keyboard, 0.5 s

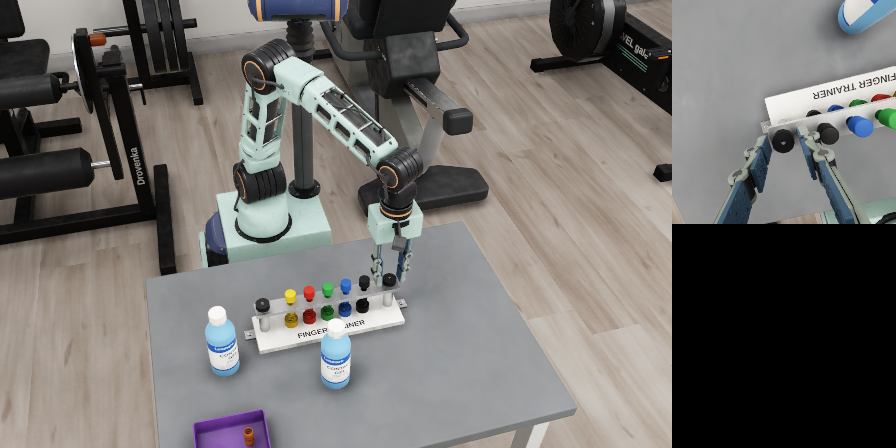R 124 1026 981, 0 100 0, -96 0 -29, 39. Base. Camera 2034, 1 67 74, 100 -1 0

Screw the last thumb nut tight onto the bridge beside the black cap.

> q15 x22
